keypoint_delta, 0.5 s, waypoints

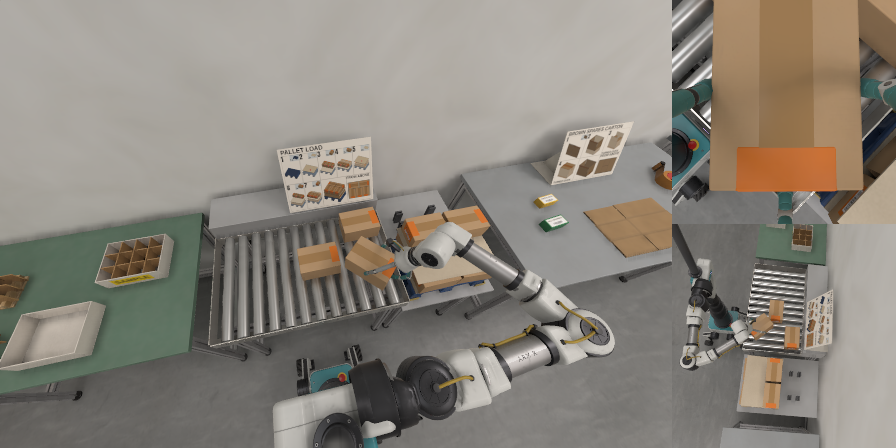R 167 865 368, -35 91 23, 86 21 47, 121, tips 0 -70 200, 62 38 200, -50 31 200. Base. Head -12 57. Camera 1068, 0 84 54, 100 1 0

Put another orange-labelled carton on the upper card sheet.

R701486524522504571525496479t500535499i454467495m543476492 B500500500
